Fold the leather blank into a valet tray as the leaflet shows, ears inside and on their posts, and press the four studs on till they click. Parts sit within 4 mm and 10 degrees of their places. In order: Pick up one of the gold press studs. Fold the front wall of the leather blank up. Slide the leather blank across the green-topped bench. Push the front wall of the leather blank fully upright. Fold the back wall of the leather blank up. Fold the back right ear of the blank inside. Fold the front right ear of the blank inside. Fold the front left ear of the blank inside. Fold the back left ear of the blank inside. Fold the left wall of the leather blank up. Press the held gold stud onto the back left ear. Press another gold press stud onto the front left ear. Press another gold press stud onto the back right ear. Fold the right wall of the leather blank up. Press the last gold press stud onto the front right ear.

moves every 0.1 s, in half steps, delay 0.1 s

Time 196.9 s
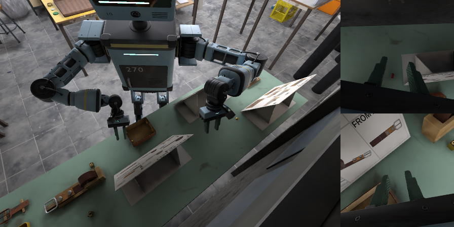C556 R440720351511577437401500483031e361651379 L555669341511594468406498465040e604630411

L571562561514446496500
L569560560512444495500
L567558560513444494500
L567558560511446491500
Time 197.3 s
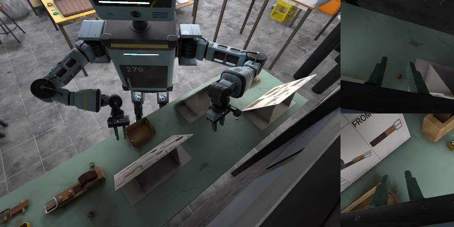C556 R440720351511577437401500483031e361651379 L569681353523596482427505432040e608634418

L567558560510446489500
L566558561508446488500
L566556561507446485500
L567556560506448483500
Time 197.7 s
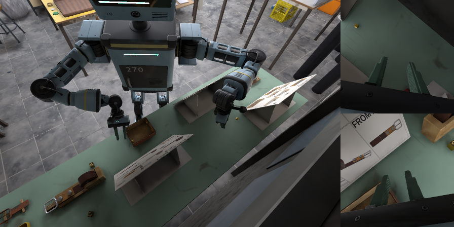C556 R440720351511577437401500483031e361651379 L583693366533594501461515409040e611638427

L567556560506448481500
L567556560505448478500
L565556559502450475500
L565556559502450473500
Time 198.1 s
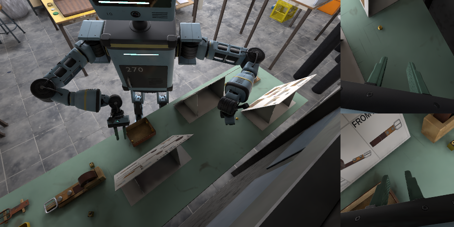C556 R440720351511577437401500483031e361651379 L598706379542588520502522402040e613641433

L565554559500452473500
L565554559499454470500
L565554559500454468500
L565554559498454466500
